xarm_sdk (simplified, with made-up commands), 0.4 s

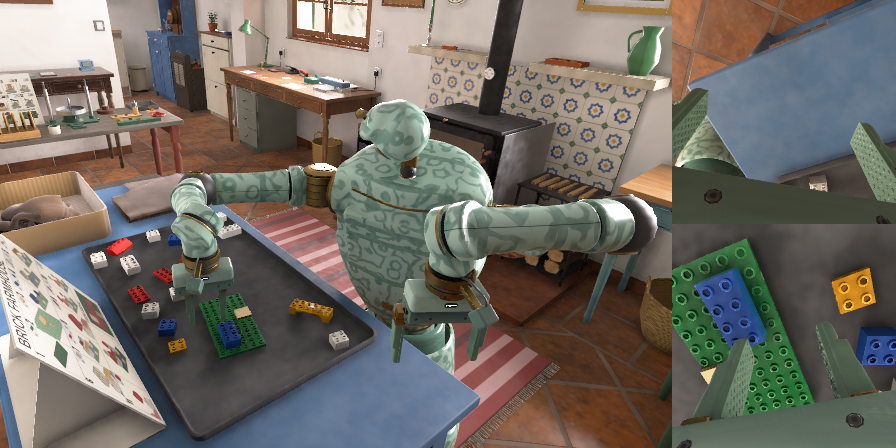R 570 -266 66, 0 0 -100, 74 -67 1, 49. L 568 196 182, 1 0 -100, 53 -85 1, 110. Base. Camera 1105 281 664, -80 -39 -46, -46 89 4
right.set_servo_cartesian([570.1, -265.9, 65.7, 179.7, 0.1, 47.6])
right.set_gripper_position(381)
left.set_servo_cartesian([567.5, 196.3, 182.4, 179.5, -0.4, 32.3])
left.set_gripper_position(850)
base.move(0.0, 0.0, 0.0)

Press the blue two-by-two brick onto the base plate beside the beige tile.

right.set_servo_cartesian([595.8, -343.0, 56.1, 179.9, -0.3, 36.0])
left.set_servo_cartesian([567.3, 196.3, 182.5, 179.5, -0.4, 32.3])
base.move(0.0, -0.1, 0.0)
